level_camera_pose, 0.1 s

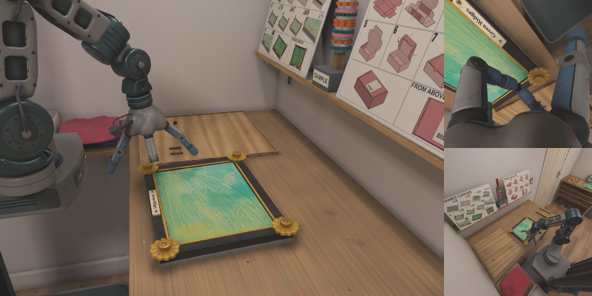R -174 436 816, 13 99 4, -26 -1 97, 9, tips 0 -13 127, 114 0 147, 0 14 127, -106 0 152. Base. Camera 520, 0 44 90, 100 -1 0
R457609454513599504474499597009t500500500i500500500m500500500r500500500 B500500500

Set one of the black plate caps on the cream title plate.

R459609443513599504474499597000t500502499i496500503m500497498r503500501
